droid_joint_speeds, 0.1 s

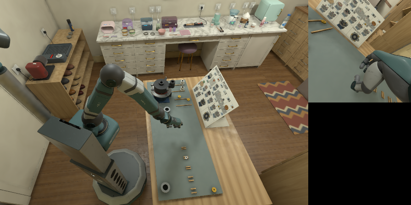R joints 64 24 128 -9 0, 288 -426 992, 0 1 -100, 44 -90 -1, 14, tips 18 26 106, 18 67 108, 7 44 74. Torso joints 720. Base. Camera -245 -501 1921, 58 24 -78, 37 -93 0

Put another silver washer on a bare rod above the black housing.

[0.41, 0.29, -0.27, -0.04, 0.00, 0.85, 0.000, 0.000, 0.000, 0.000, 0.000, 0.000, 0.000, 0.000, 0.000, 0.000, 0.000, 0.000, 0.00]
